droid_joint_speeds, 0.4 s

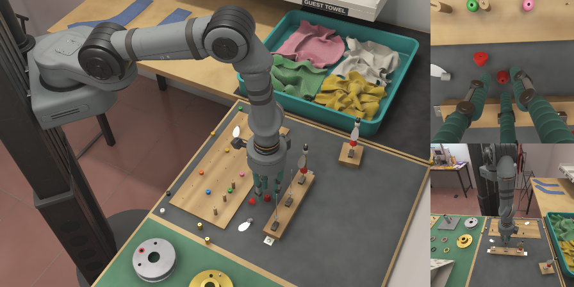R joints 47 -16 69 102 -3 11 -25, 466 -299 834, 0 0 -100, 16 99 0, 34. Torso joints 905. Base. Camera 185 -996 1908, 14 64 -75, 95 -31 -9

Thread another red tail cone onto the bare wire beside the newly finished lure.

[-0.01, 0.02, 0.15, -0.13, 0.01, -0.02, -0.01, 0.74, 0.000, 0.000, 0.000, 0.000]
